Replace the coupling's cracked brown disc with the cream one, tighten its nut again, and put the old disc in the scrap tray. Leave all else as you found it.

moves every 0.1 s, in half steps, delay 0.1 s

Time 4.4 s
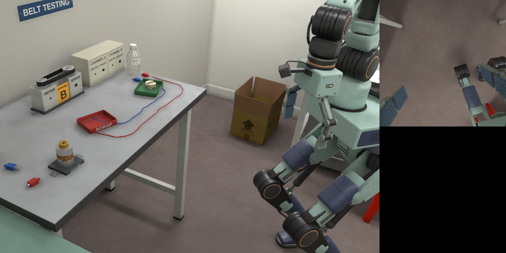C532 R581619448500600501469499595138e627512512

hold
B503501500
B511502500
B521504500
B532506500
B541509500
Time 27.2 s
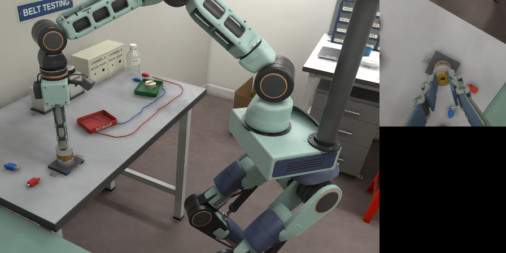C532 R424639457499600500527500404023e497545498

R500502500501502498510
R500502500501506498509
R500502500500524500500
R500498500500546500500
R500498500500572500500
R500500500500594500500
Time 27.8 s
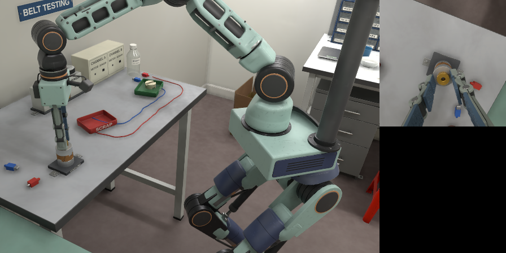C532 R424639457500600500502500400032e498544496

R500500500500602500500
R501500498500604500500
R500500500500604500500e504492482
R500500500500604500500
R500500500501604498500
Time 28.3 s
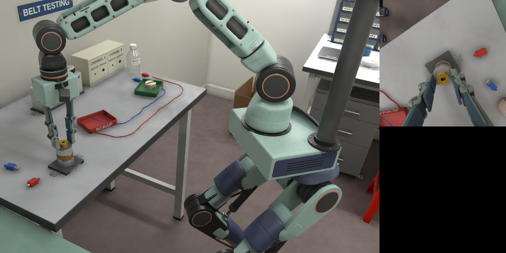C532 R424639457500600500413500451032e500540490

R500500500501604498500
R500500500500606500500
R500498500500602500500
R500498500500602500500
R500500500500604500500
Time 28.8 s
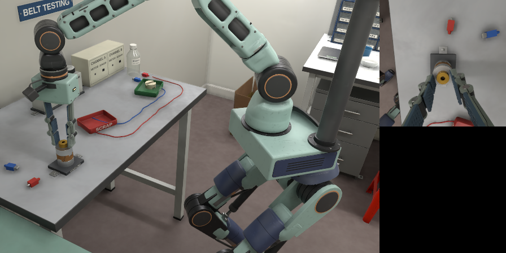C532 R424639457500600500411500545032e502538483

R500500500501606498500
R500500500501604498500
R500500500500604500500
R500500500500604500500
R500500500500604500500
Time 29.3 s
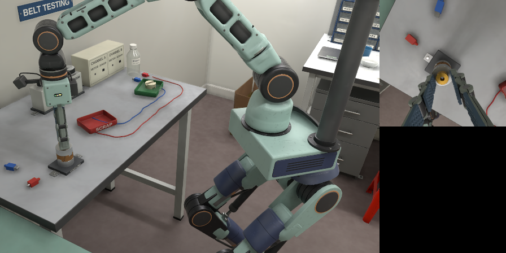C532 R424639457500600500489500599032e503537476

R500500500500604500500
R500500500500606500500
R499500502501606498500
R500500500501604498500
R500500500500602500500
